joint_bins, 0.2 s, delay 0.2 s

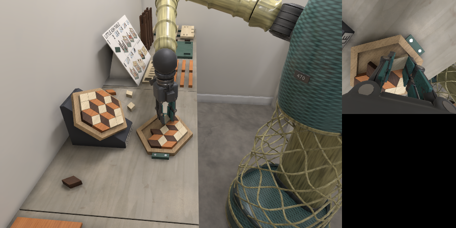R joints 112 50 54 121 93 67 -25, 621 -211 47, 0 0 -100, -100 -2 0, 31. Torso joints 601. Base. Camera 900 472 584, -33 -74 -58, -92 40 0

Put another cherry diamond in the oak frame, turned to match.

128 128 128 128 128 128 128 103 128 128 128 128
